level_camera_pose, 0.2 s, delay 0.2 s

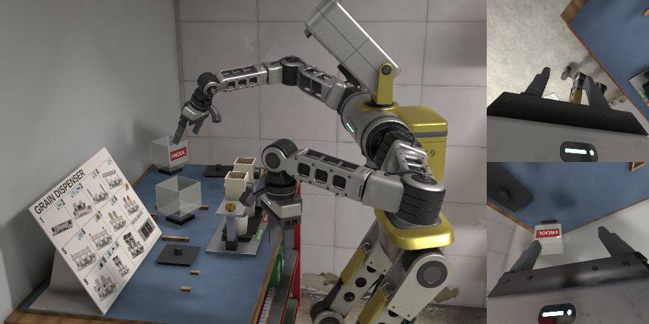R -210 651 2021, -41 88 22, -47 0 -88, 110. L 62 651 1220, -1 100 0, -35 0 94, 66. Base. Camera 1628, -1 35 94, 100 3 0
R447663755459588522453500412110 L516663555499600500465500594066 B500500500

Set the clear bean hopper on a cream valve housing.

R435665777453582534442500419110
